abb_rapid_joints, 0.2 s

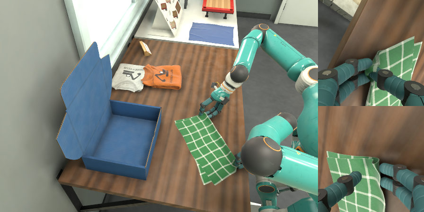R joints 111 85 -76 134 70 -62 -125, 502 -155 27, 46 25 -85, -75 -41 -52, 25, tips 0 -22 145, 12 20 146, -12 20 146. L joints 141 40 -95 141 -97 95 158, 365 79 21, 46 24 -85, 75 40 52, 0, tips 0 4 142, 12 -6 144, -12 -7 144. Torso joints 317. Base. Camera 594 598 825, 11 -69 -72, -98 -17 1
T_ROB_R: MoveAbsJ [111.5,85.0,-76.0,134.4,69.9,-61.6,-125.4], vmax, fine, tool0;
T_ROB_R: g_MoveTo 25.4;
T_ROB_R: Set_thumb [0.0,-22.3,145.3];
T_ROB_R: Set_index [11.5,20.2,146.2];
T_ROB_R: Set_middle [-11.5,20.1,146.2];
T_ROB_L: MoveAbsJ [141.2,40.0,-94.6,141.2,-96.9,94.8,157.8], vmax, fine, tool0;
T_ROB_L: g_MoveTo 0.0;
T_ROB_L: Set_thumb [0.0,4.3,141.8];
T_ROB_L: Set_index [11.5,-6.2,143.9];
T_ROB_L: Set_middle [-11.5,-6.8,144.4];
Set_torso [316.7];
Set_base [0.0,0.0,0.0];

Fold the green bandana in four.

T_ROB_R: MoveAbsJ [111.4,85.1,-76.0,134.5,69.9,-61.6,-125.4], vmax, fine, tool0;
T_ROB_R: g_MoveTo 27.9;
T_ROB_R: Set_thumb [0.0,-23.4,145.2];
T_ROB_R: Set_index [11.5,21.6,146.1];
T_ROB_R: Set_middle [-11.5,21.5,146.1];
T_ROB_L: Set_thumb [0.0,-19.2,126.0];
T_ROB_L: Set_index [11.5,12.1,134.5];
T_ROB_L: Set_middle [-11.5,13.9,133.4];
Set_base [0.1,-0.2,0.0];
